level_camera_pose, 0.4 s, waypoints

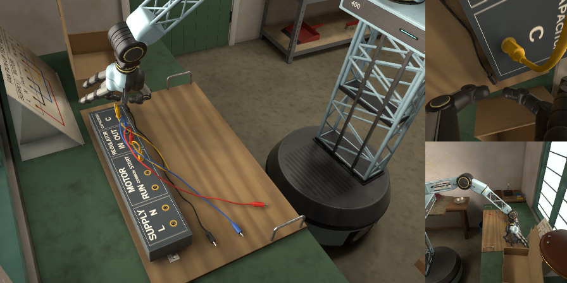R -233 798 960, -17 94 29, -99 -15 -8, 23, tips 0 -24 158, 30 125 157, 0 22 160, -30 124 157. Camera 847, 5 71 70, 100 -7 0
R442699490483594529401485492023t500500500i500500500m500500500r500500500

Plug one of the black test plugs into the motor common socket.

R443709490491595529400491498028t500498500m500503500
